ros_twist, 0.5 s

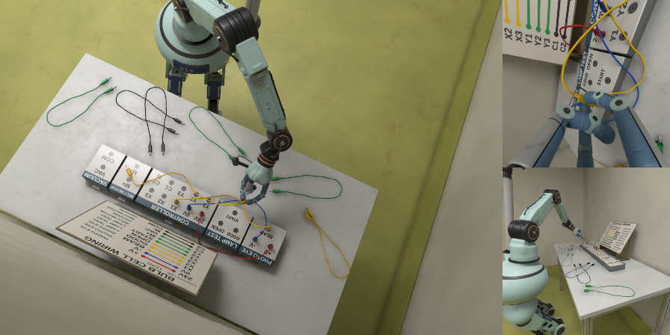R 611 262 159, 68 -30 -67, -50 48 -72, 17, tips 0 27 99, 7 0 144, -14 5 146. Base. Camera 946 158 1531, -31 8 -95, -9 99 11

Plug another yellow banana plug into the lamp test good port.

twist: {linear: {x: 0.095, y: 0.027, z: -0.080}, angular: {x: -0.28, y: -0.41, z: 0.04}}
gripper: {position: 0.002}
thumb: {thumb_x: 0.000, thumb_y: 0.000, thumb_z: 0.000}
index: {index_x: 0.000, index_y: 0.000, index_z: 0.000}
middle: {middle_x: 0.000, middle_y: 0.000, middle_z: 0.000}
cmd_vel: {linear: {x: 0.000, y: 0.000}, angular: {z: 0.000}}
